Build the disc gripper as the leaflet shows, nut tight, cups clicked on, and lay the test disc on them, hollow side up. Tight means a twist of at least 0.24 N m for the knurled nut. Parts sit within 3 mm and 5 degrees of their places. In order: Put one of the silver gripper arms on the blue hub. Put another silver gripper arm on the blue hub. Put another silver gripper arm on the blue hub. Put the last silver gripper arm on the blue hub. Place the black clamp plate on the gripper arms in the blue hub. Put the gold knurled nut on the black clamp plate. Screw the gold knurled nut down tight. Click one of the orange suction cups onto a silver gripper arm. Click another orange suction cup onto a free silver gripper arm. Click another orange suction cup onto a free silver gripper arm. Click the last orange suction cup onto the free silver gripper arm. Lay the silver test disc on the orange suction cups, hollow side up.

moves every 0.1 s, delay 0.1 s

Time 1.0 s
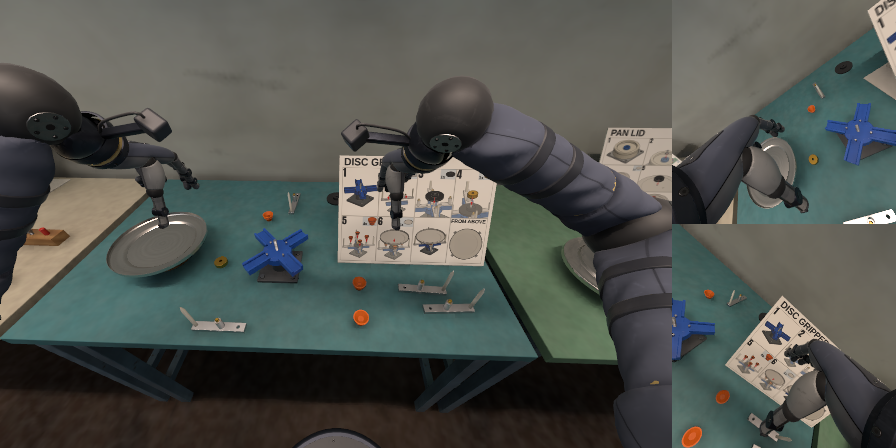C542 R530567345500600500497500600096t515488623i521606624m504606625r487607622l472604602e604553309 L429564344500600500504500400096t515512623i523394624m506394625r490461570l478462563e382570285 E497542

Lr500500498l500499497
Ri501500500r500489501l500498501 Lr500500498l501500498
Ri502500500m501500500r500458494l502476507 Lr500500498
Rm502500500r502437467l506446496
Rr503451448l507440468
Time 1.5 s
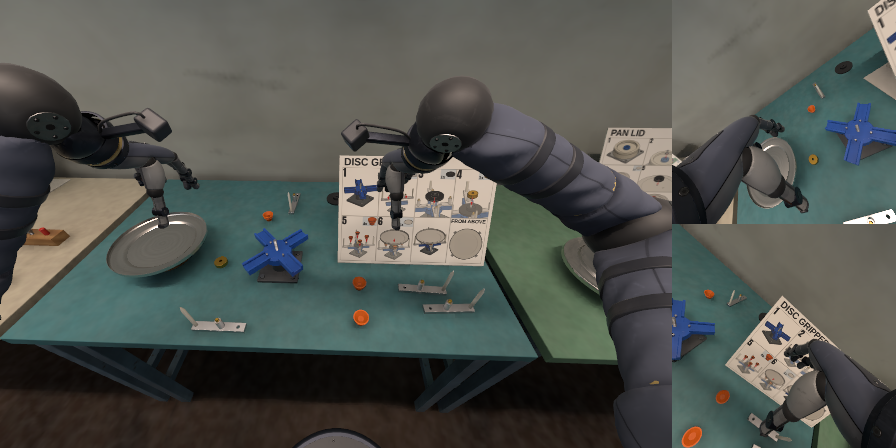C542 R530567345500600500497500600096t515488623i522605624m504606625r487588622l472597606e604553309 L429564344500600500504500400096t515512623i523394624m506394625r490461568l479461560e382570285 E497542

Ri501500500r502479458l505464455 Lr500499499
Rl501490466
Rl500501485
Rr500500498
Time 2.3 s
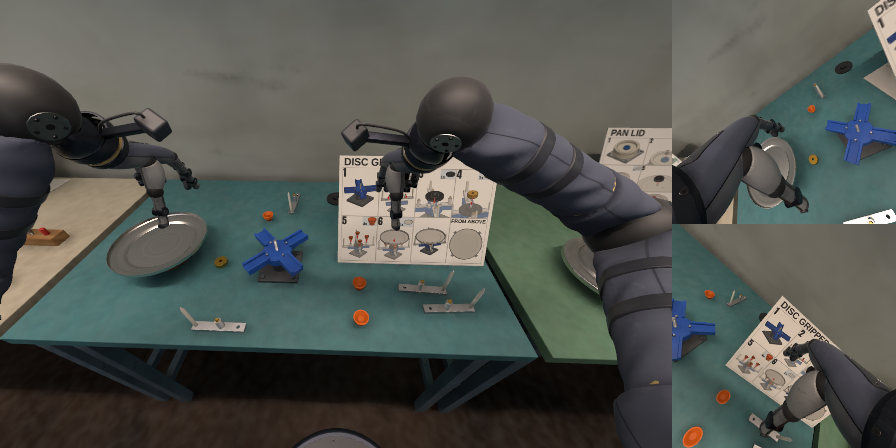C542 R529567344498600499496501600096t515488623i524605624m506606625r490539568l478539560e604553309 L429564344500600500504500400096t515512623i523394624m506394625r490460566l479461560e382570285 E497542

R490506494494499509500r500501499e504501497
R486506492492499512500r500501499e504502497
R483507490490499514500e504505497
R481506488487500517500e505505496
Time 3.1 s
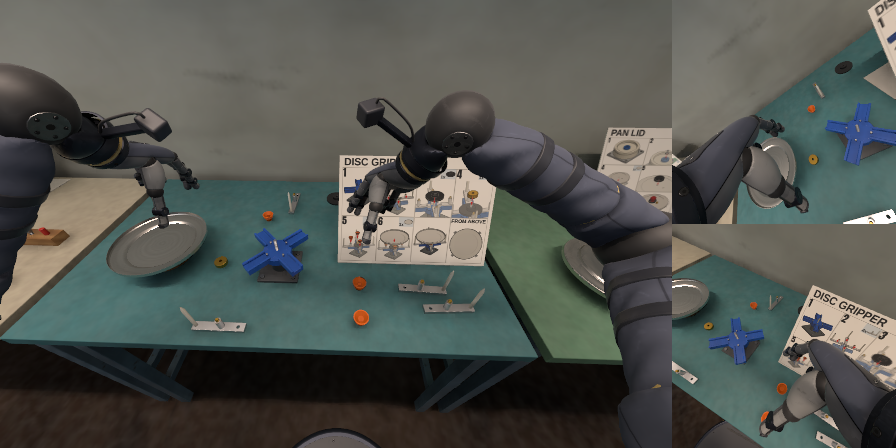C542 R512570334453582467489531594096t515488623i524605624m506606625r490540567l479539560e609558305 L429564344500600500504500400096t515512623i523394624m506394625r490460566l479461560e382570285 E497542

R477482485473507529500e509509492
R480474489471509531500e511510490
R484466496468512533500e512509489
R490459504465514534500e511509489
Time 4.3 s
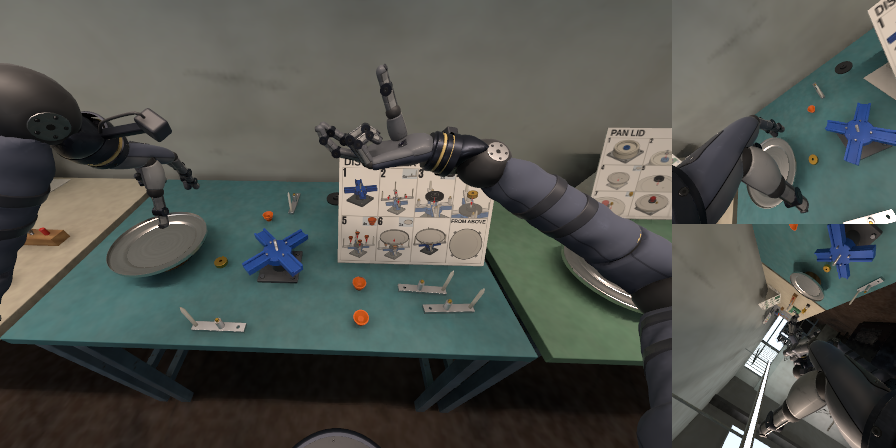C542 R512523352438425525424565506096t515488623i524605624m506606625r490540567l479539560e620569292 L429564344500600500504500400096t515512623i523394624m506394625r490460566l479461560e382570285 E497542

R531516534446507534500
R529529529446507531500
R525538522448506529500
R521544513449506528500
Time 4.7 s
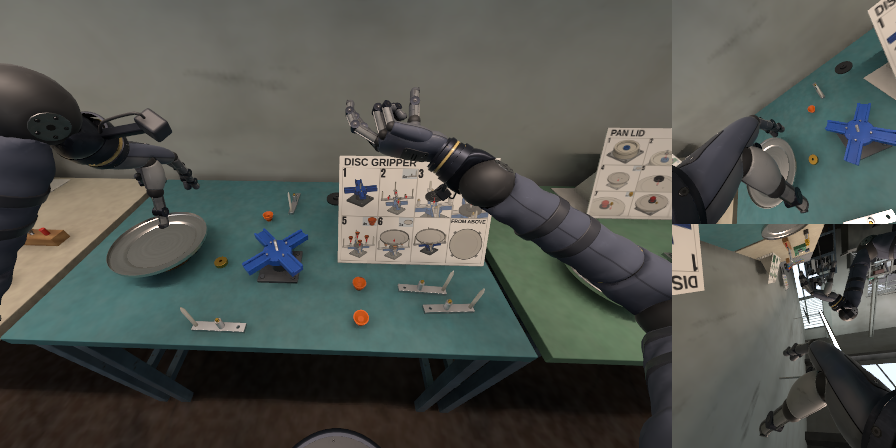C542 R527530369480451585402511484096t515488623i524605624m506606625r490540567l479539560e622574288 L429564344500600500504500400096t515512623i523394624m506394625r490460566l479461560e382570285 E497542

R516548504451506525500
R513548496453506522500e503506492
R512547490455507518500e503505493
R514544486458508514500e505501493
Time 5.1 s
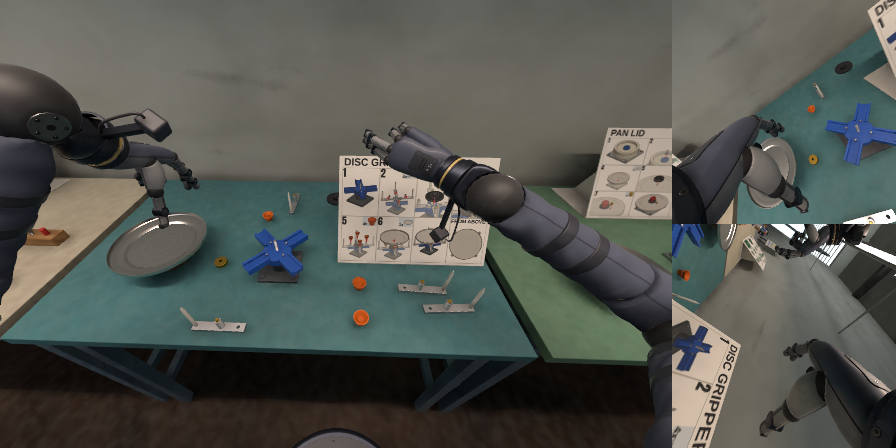C542 R536556371496527596408462507096t515488623i524605624m506606625r490540567l479539560e624578283 L429564344500600500504500400096t515512623i523394624m506394625r490460566l479461560e382570285 E497542

R517538484461509511500e507496493
R520532483464509508500e506495494
R521527481468509506500e505494494
R521522479470509504500e507491494
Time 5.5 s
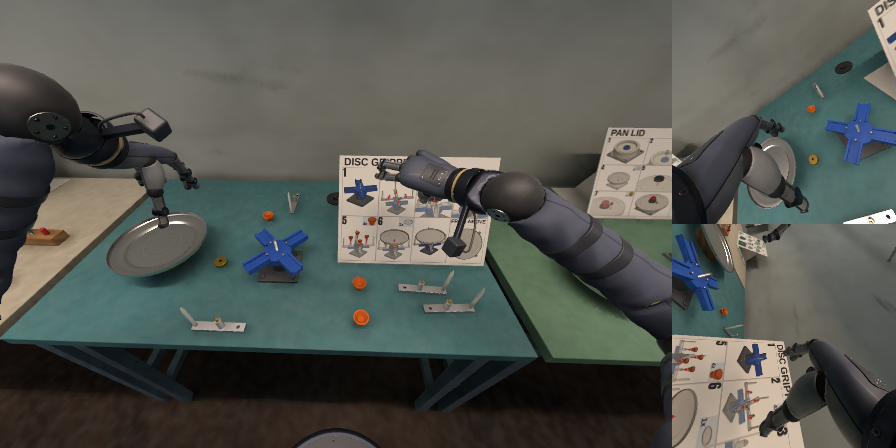C542 R544574363499574567418461542096t515488623i524605624m506606625r490540567l479539560e627576280 L429564344500600500504500400096t515512623i523394624m506394625r490460566l479461560e382570285 E497542

R520517478473508503500e505492495
R518512478475507502500
R515510477477505501500
R514506478481504500500
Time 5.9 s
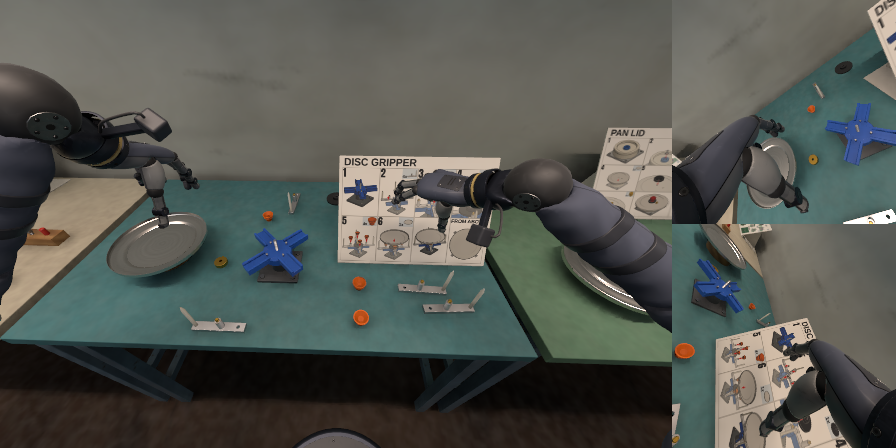C542 R551582353500593536425476562096t515488623i524605624m506606625r490540567l479539560e629574278 L429564344500600500504500400096t515512623i523394624m506394625r490460566l479461560e382570285 E497542

R512504479483504500500
R510503481485503500500
R508501484488502500500
R506500488491502500500
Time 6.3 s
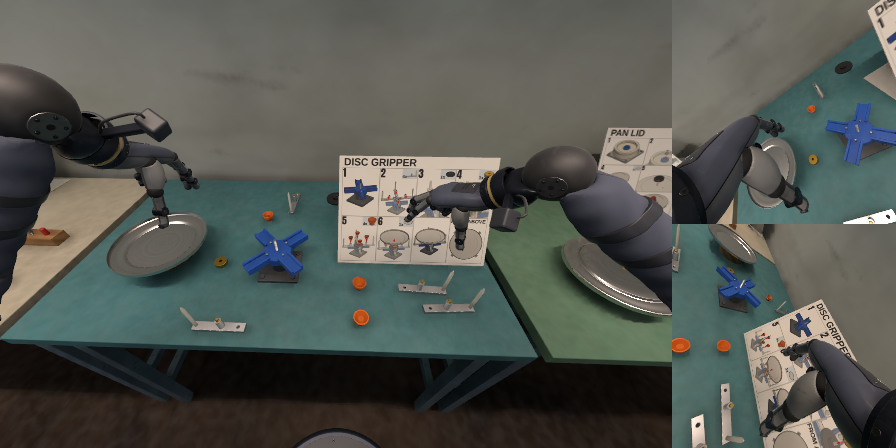C542 R557585342500600508429494570096t515488623i524605624m506606625r490540567l479539560e631570275 L429564344500600500504500400096t515512623i523394624m506394625r490460566l479461560e382570285 E497542

R504500491494501500500
R502500495496501500500
hold
R500500499
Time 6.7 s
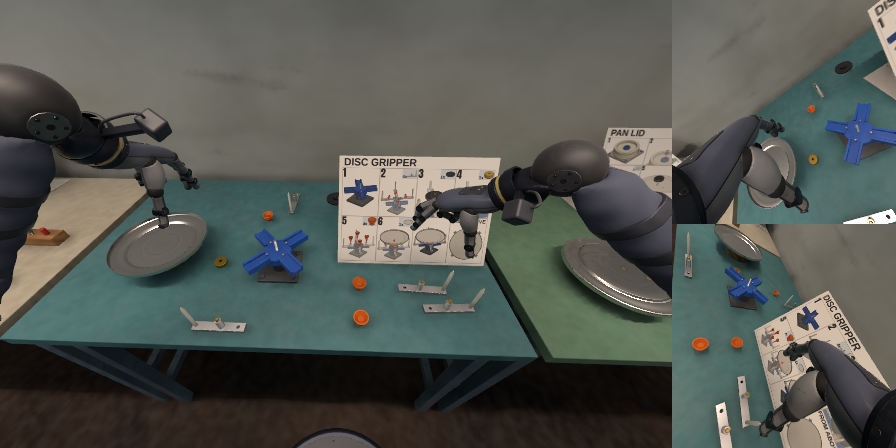C542 R559585338500600500430500572096t515488623i524605624m506606625r490540567l479539560e631569275 L429564344500600500504500400096t515512623i523394624m506394625r490460566l479461560e382570285 E497542

hold
R500500500
Rt500502501i500496501m500498500
R500501500t500510501i500486501m500489500
R500503500t500511501i500486501m500488500
R500507500t500513501i500489500m500488500
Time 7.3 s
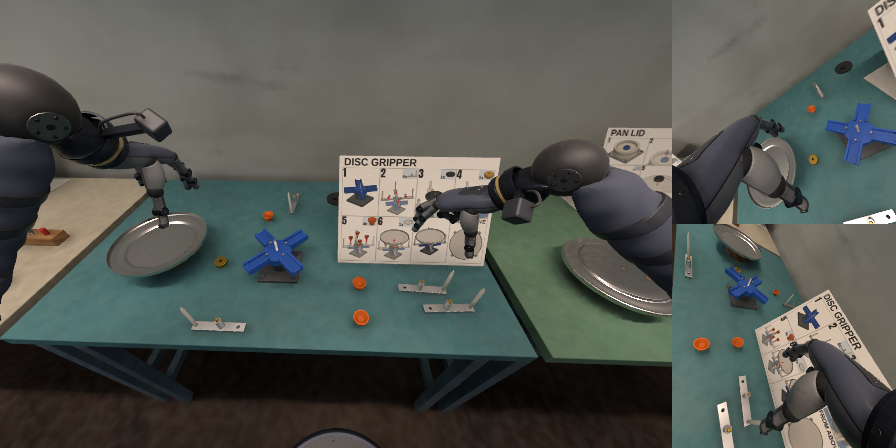C542 R559585338500600500431500572088t515494624i524595626m506599625r490540567l479539560e631569274 L429564344500600500504500400096t515512623i523394624m506394625r490460566l479461560e382570285 E497542

R500509500t500512500i500489500m500488500
R500511500t500512500i500489500m500488500
R500513500t500511500i500489500m500488500
R500514500t500511500i500489500m500488500
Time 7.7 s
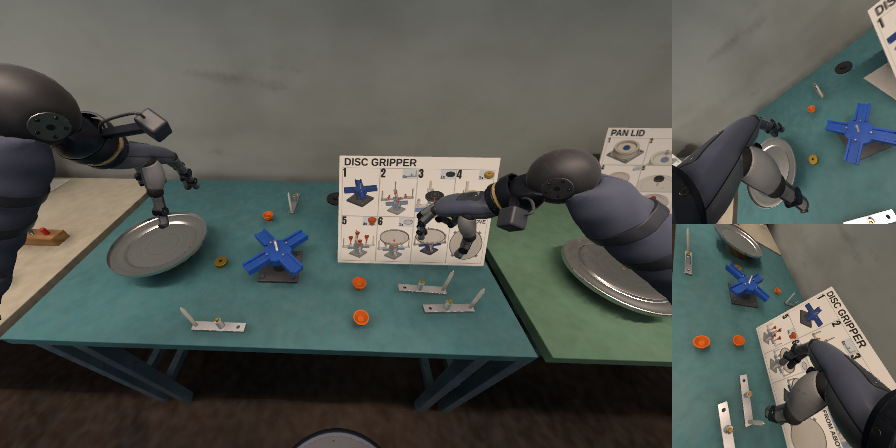C542 R559589338500600500431500572061t515508625i524582626m506585625r490540567l479539560e632570273 L429564344500600500504500400096t515512623i523394624m506394625r490460566l479461560e382570285 E497542

R500515500t500510500i500488500m500488500
R500514499t500509500i500494500m501489500
R500514500t500509500i500495500m501495500
R500514500t500503500m500496500
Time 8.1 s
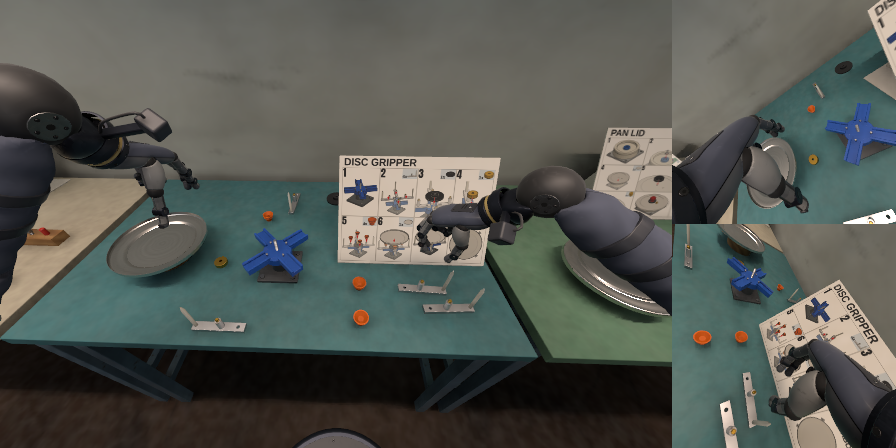C542 R559595338500600500431500572034t515520625i524569626m506570625r490540567l479539560e632571271 L429564344500600500504500400096t515512623i523394624m506394625r490460566l479461560e382570285 E497542

R500515500t500504500
R500514500501499500500t500504499i500497499m500496499r500500499l500500499
R500514500t500503500i500499500m500499500l500499500
R500513500500500501500t500501500
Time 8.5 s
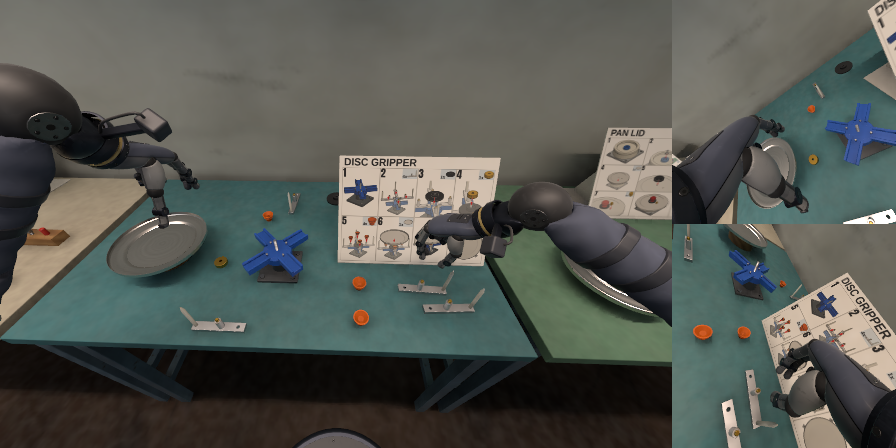C542 R559601338500600500430500571025t515526624i524566626m506566625r490540566l479539559e633573269 L429564344500600500504500400096t515512623i523394624m506394625r490460566l479461560e382570285 E497542

R500511500i500501500m500501500
R500508500m500501500
R500505500l500501500
R500503500
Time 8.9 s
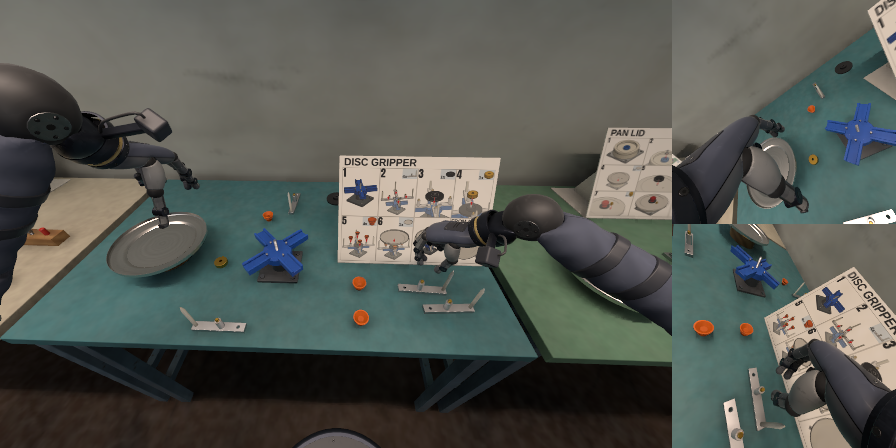C542 R559607338499600500430500571024t515528624i524566625m506566625r490540566l479538560e633574268 L429564344500600500504500400096t515512623i523394624m506394625r490460566l479461560e382570285 E497542

hold
hold
hold
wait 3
R500506500
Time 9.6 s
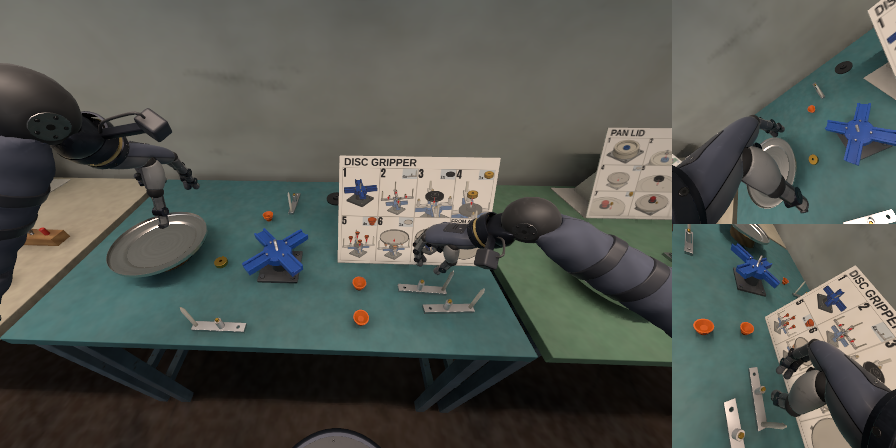C542 R559607338499600500430499571024t515528624i524566625m506566625r490540566l478539560e633574267 L429564344500600500504500400096t515512623i523394624m506394625r490460566l479461560e382570285 E497542

R500513500
R500521500
R500527500
R500530499
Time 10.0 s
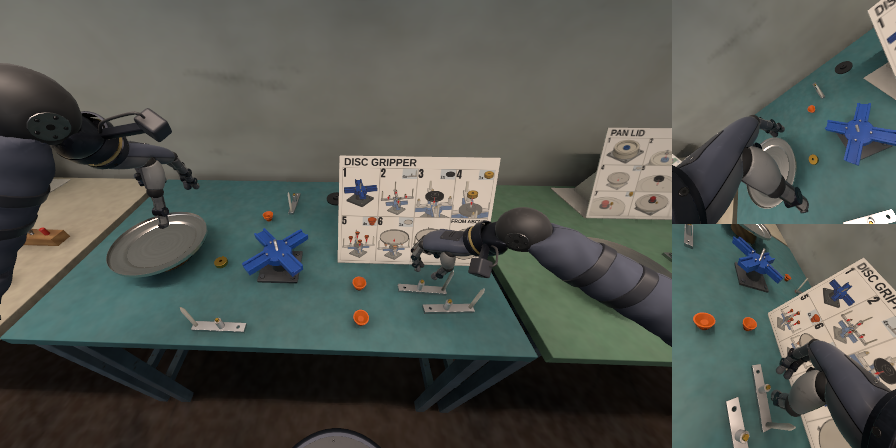C542 R559616338499600500430500571024t515528624i524566625m506566625r490540566l478539560e633576266 L429564344500600500504500400096t515512623i523394624m506394625r490460566l479461560e382570285 E497542

R500529499
R500523500
R500516500
R500509500
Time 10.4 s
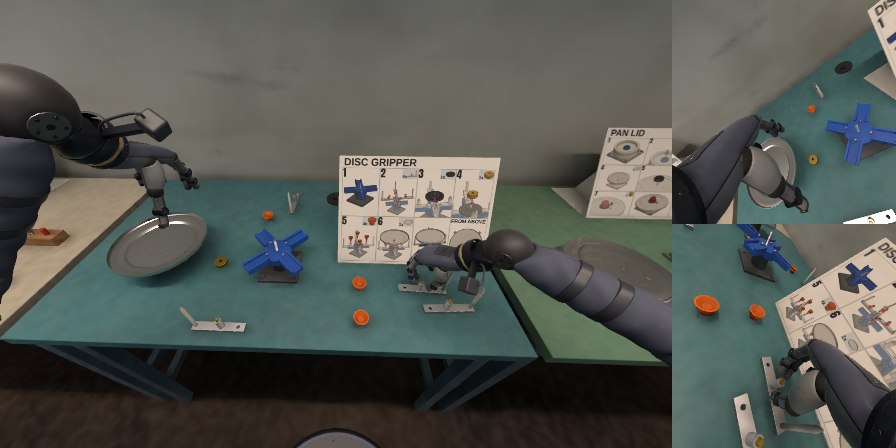C542 R559626338499600500430499571024t515528624i524566625m506566625r490540566l478539560e632579265 L429564344500600500504500400096t515512623i523394624m506394625r490460566l479461560e382570285 E497542

R500504500
hold
hold
Rt500505500i500496500m500496500
Ri500495500m500495500
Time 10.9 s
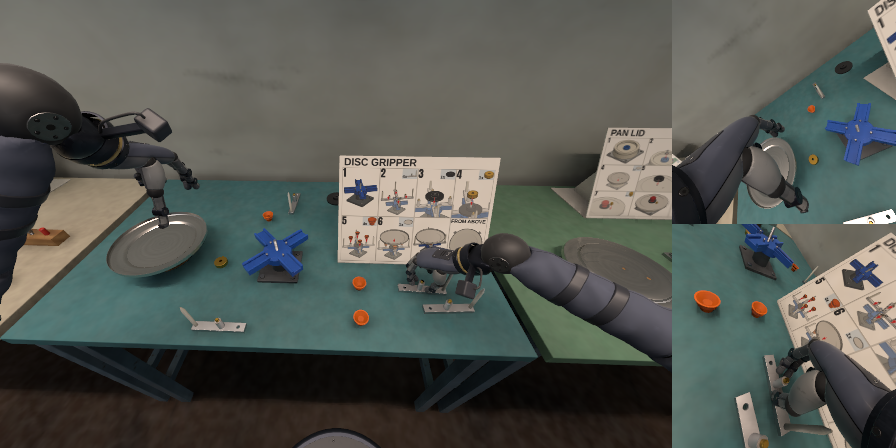C542 R559627338499600500430499571024t515528624i524566625m506566625r490540566l478539560e632580265 L429564344500600500504500400096t515512623i523394624m506394625r490460566l479461560e382570285 E497542

Rt500505500i500495500m500495500
Rt500505500i500495500m500495500
Rt500505500i500495500m500495500
Rt500505500i500495500m500495500
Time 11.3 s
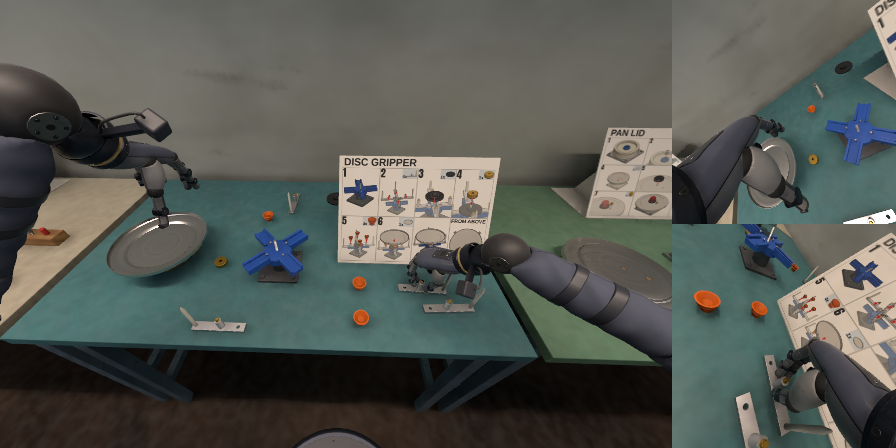C542 R559627338499600500430499571012t515533625i524560625m506560625r490540566l478539560e632580265 L429564344500600500504500400096t515512623i523394624m506394625r490460566l479461560e382570285 E497542

Rt499500500i500494500m500495500
Rt500505498i499498499m500498499
Rt501510496i499497498m500497497r500500498l500500498
Rt501515495i499497498m500496497r500500497l501500497
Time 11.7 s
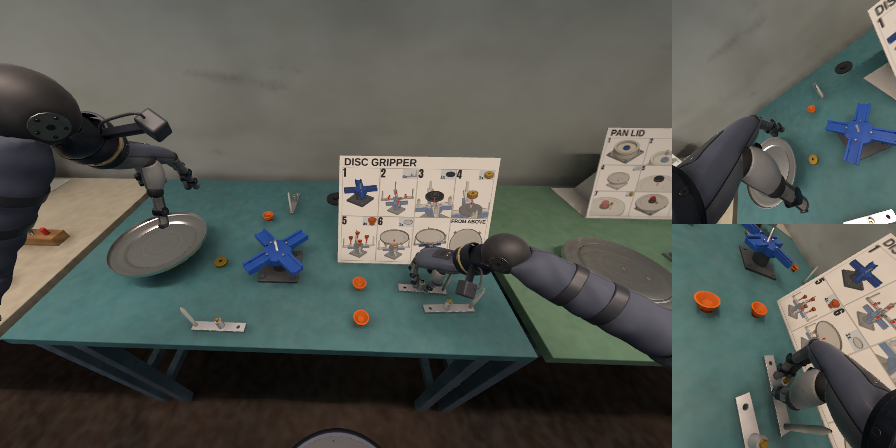C542 R559627338499600500430499571007t515534625i524556626m506557626r490540566l478539560e632580265 L429564344500600500504500400096t515512623i523394624m506394625r490460566l479461560e382570285 E497542

Rt501512496i499495498r500500497
Rr500500497l501501497
Rr500500497
Rr500500497l500500498
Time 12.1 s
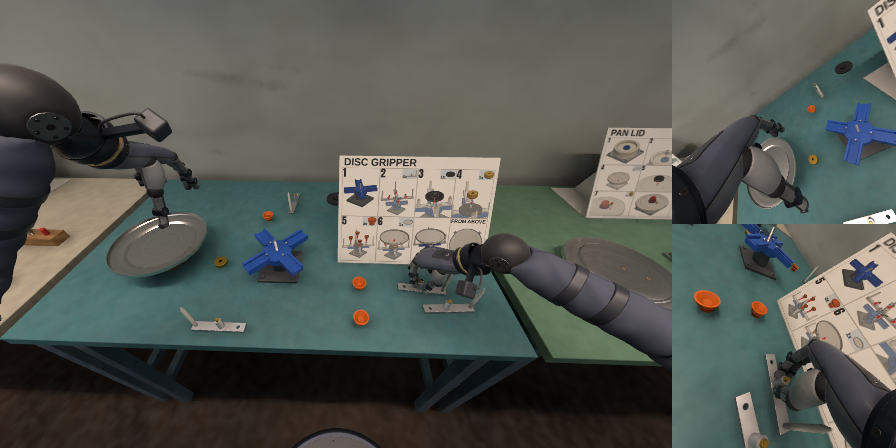C542 R559627338499600500430499571006t516537624i524557625m507558625r490540562l479540556e632580265 L429564344500600500504500400096t515512623i523394624m506394625r490460566l479461560e382570285 E497542

Rr500500497l500500498
R500498500
R500496500t501510497r500501498l500501498
R500491500
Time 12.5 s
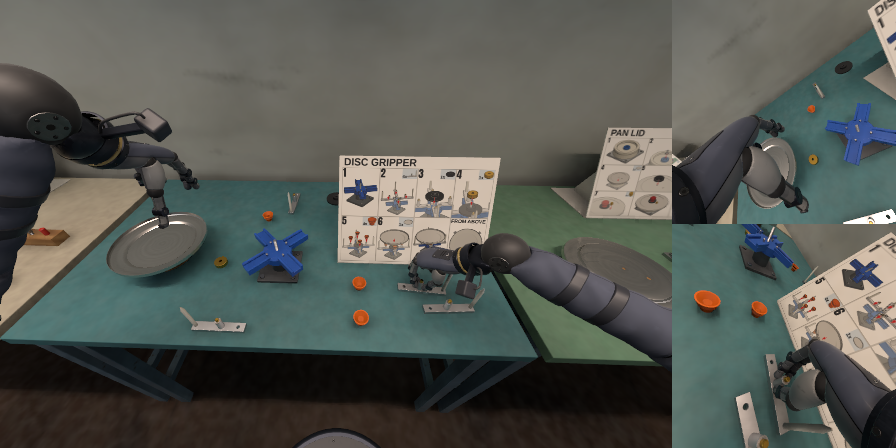C542 R559627338499600500430499571006t516537624i524557625m507558625r490540559l479540553e632580265 L429564344500600500504500400096t515512623i523394624m506394625r490460566l479461560e382570285 E497542

R500486500
R500483500r500501499l500501499
R500481499
R500486499
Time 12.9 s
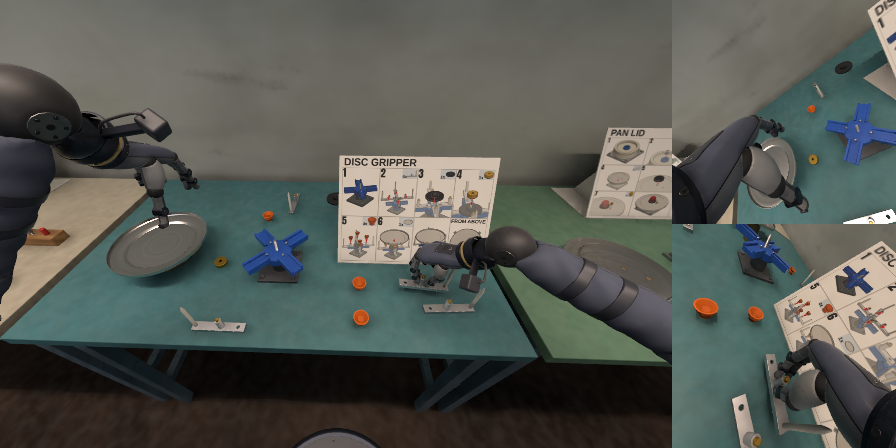C542 R559621338499600500430499571006t516537624i524557625m507558625r490541557l478542552e633577265 L429564344500600500504500400096t515512623i523394624m506394625r490460566l479461560e382570285 E497542

R500493500r499501499l500500499
hold
hold
hold
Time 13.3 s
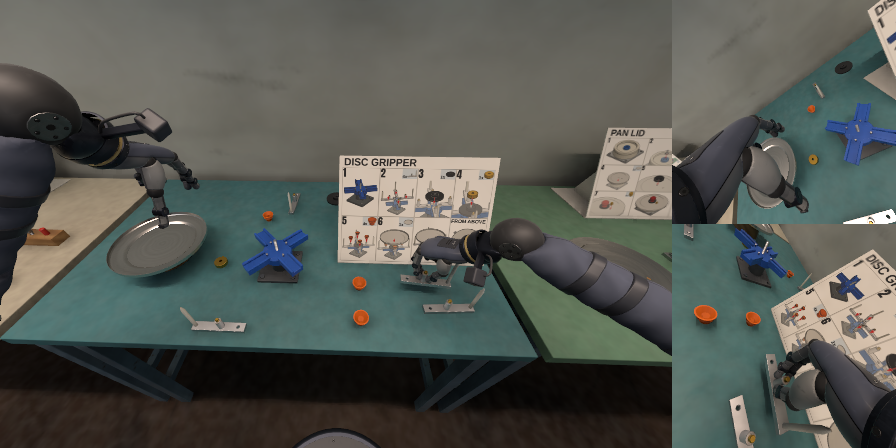C542 R559618338499600500430499571006t516537624i524557625m507558625r490542556l478542551e633577265 L429564344500600500504500400096t515512623i523394624m506394625r490460566l479461560e382570285 E497542

R498493501500499499500
R494486502
R485480505500496500500
R475477508500493500500
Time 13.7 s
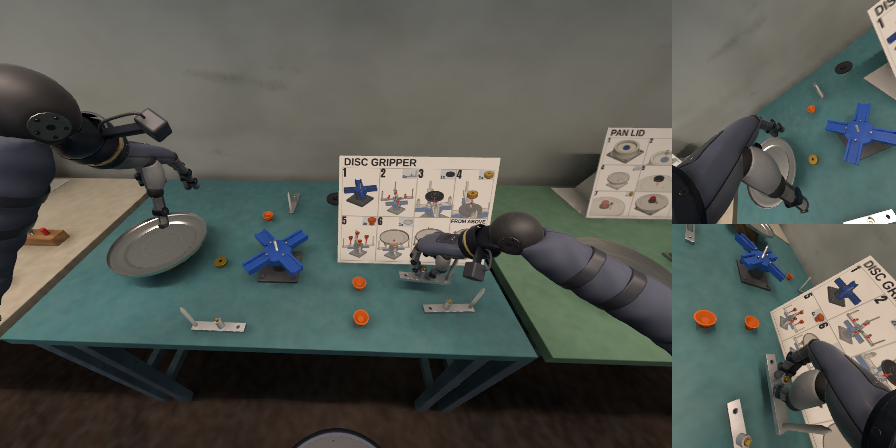C542 R555613339500600500428500569006t516536624i524557625m507557625r490542556l478542551e631578270 L429564344500600500504500400096t515512623i523394624m506394625r490460566l479461560e382570285 E497542

R463477511500490500500
R455478513500488500500
R451481514500486500500
R449483514500484500500
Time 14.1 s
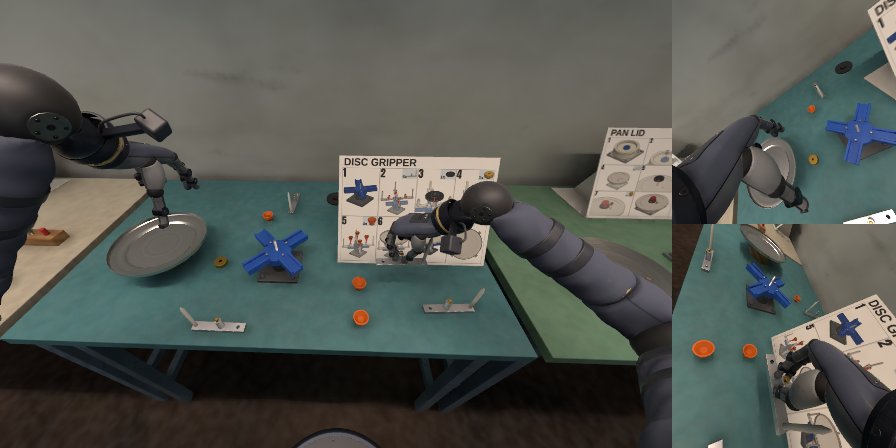C542 R540604344500600500418500558006t516537624i524557625m507557625r490542556l478542551e622582283 L429564344500600500504500400096t515512623i523394624m506394625r490460566l479461560e382570285 E497542

R449485514500482500500
R449488515501482500500
R449490517501482500500
R449491518500482500500
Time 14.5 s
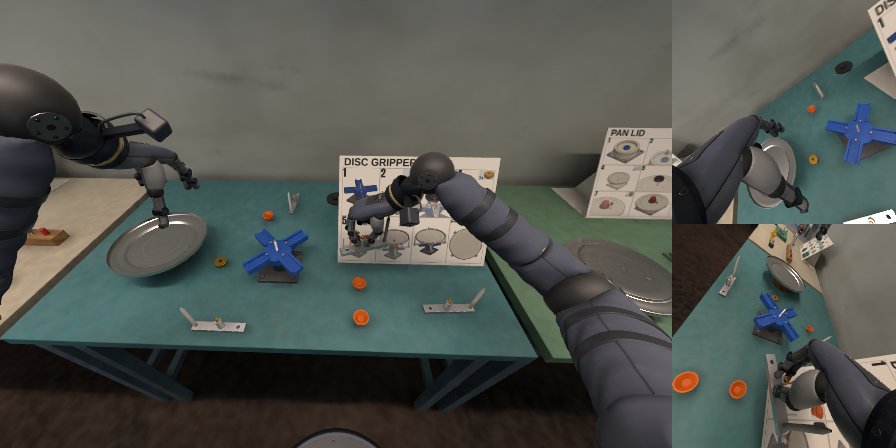C542 R514598352500600500405500530006t516537624i524557625m507557625r490542556l478542551e597582306 L429564344500600500504500400096t515512623i523394624m506394625r490460566l479461560e382570285 E497542

R449493519500483500500
R450495519501483501500
R451498521501484501500
R453502523501486500500
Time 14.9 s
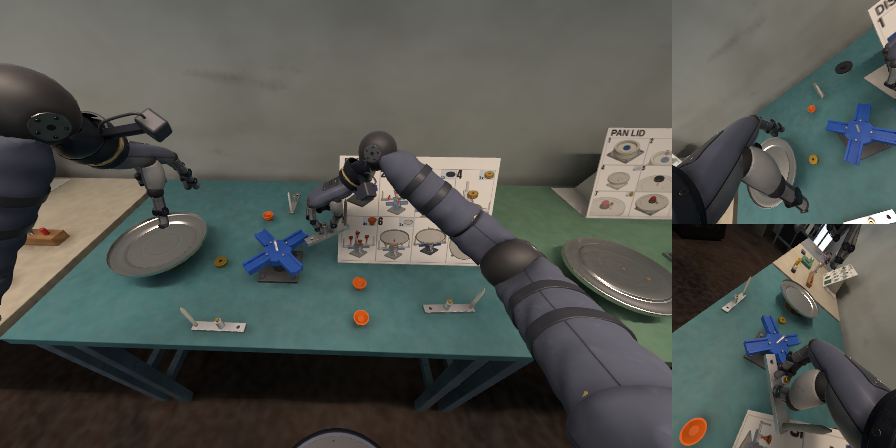C542 R495596360500600500400500507006t516537624i524557625m507557625r490542556l478542551e579579315 L429564344500600500504500400096t515512623i523394624m506394625r490460566l479461560e382570285 E497542

R459507522501490500500
R469512518501493501500
R482514512501495501500
R492514507
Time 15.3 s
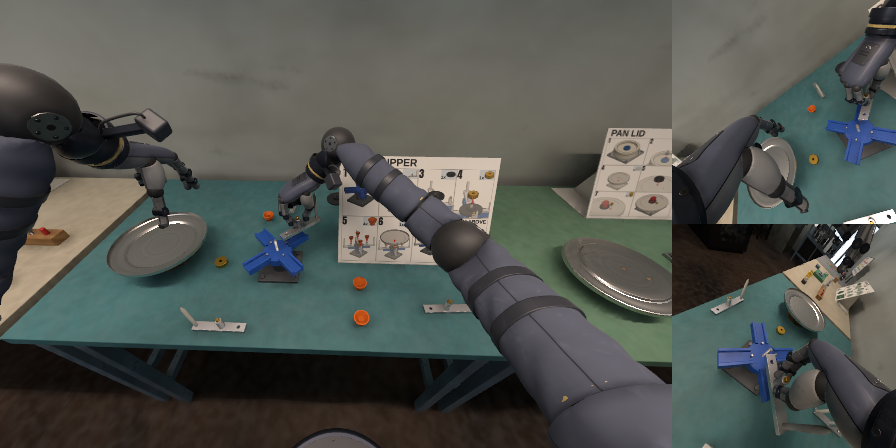C542 R478601369500600500400500491006t516537624i524557625m507557625r490542556l478542551e555572320 L429564344500600500504500400096t515512623i523394624m506394625r490460566l479461560e382570285 E497542

R498510503
R500505501501500500500
hold
hold
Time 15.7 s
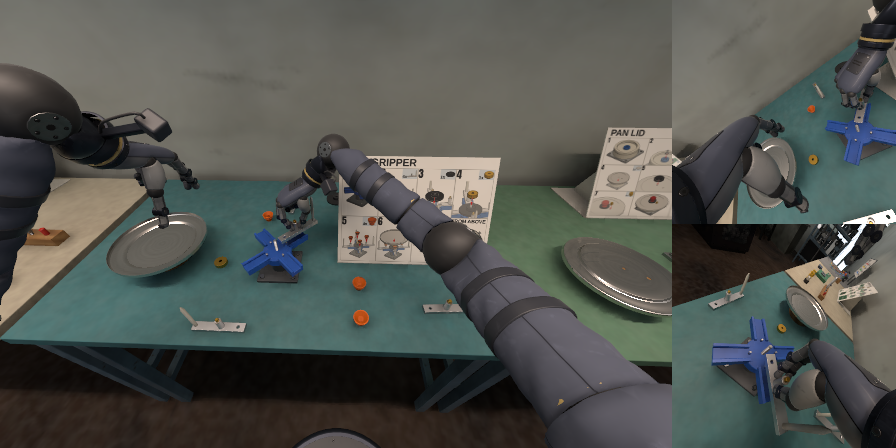C542 R477604370500600501400500491006t516537624i524557625m507557625r490542556l478542551e553573320 L429564344500600500504500400096t515512623i523394624m506394625r490460566l479461560e382570285 E497542

hold
R501500500
hold
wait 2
R500503499
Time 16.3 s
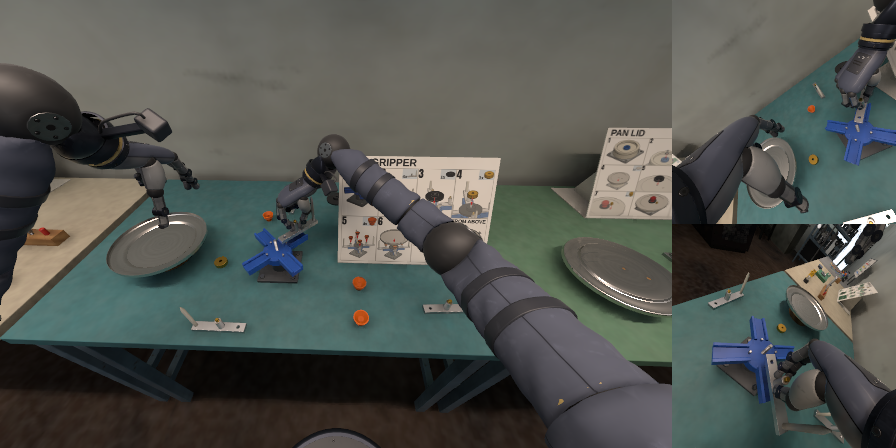C542 R478604370500600501400500491006t516537624i524557625m507557625r490542556l478542551e554573320 L429564344500600500504500400096t515512623i523394624m506394625r490460566l479461560e382570285 E497542

R501507499501500501500
R501508500
R501507500
R500506500
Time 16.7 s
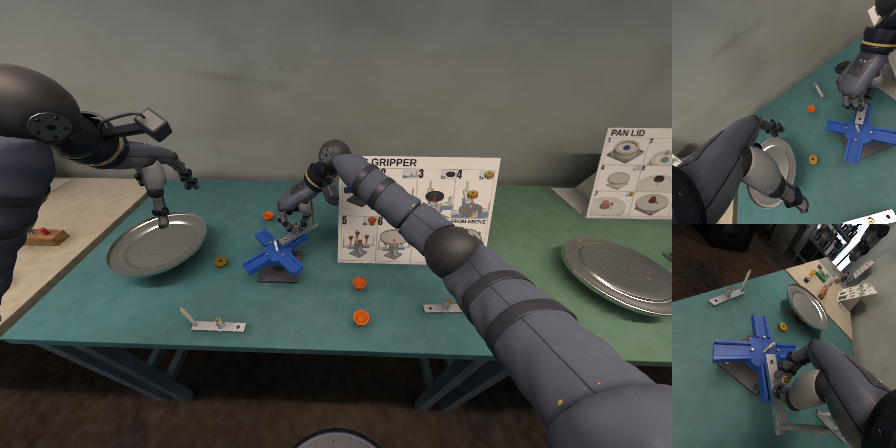C542 R478607370499600502400499491006t516537624i524557625m507557625r490542556l478542551e554575319 L429564344500600500504500400096t515512623i523394624m506394625r490460566l479461560e382570285 E497542

R500505500
R500503500
R500502500
hold
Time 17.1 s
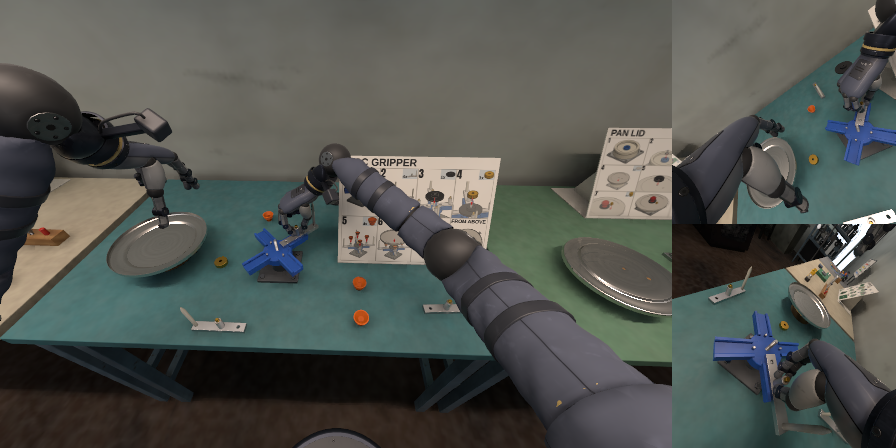C542 R478609370499600502400499491006t516537624i524557625m507557625r490542556l478542551e554576319 L429564344500600500504500400096t515512623i523394624m506394625r490460566l479461560e382570285 E497542

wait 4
Rt500505499i499497499m499497499
Rt500499500i500499500m500499500
Rt500499500i500502500m500502500
Rt500498500i500503500m501503500
Rt500497500i500504500m500504500
Rt500494500i500506500m500506500r500499502l500499501
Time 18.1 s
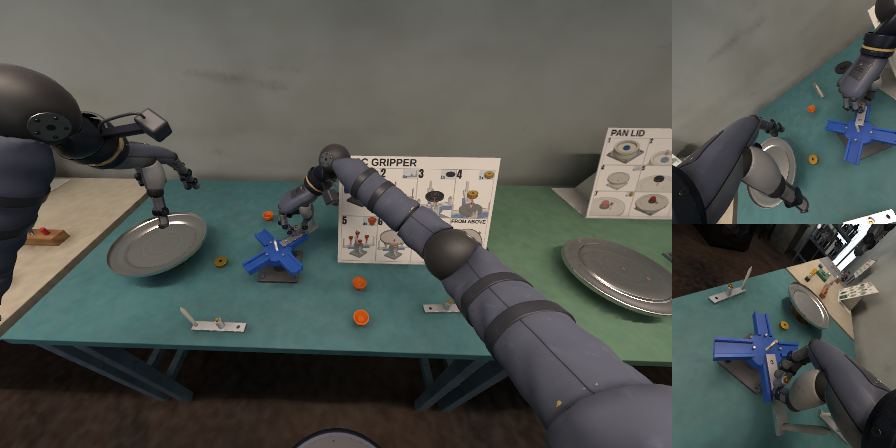C542 R478609370499600502400500491011t515534624i524560625m507560625r490542556l478542551e554576319 L429564344500600500504500400096t515512623i523394624m506394625r490460566l479461560e382570285 E497542

Rr501497503l501497503
Rr500499506l500499504
Rr500500504l501499503
Rr500499503l500501504
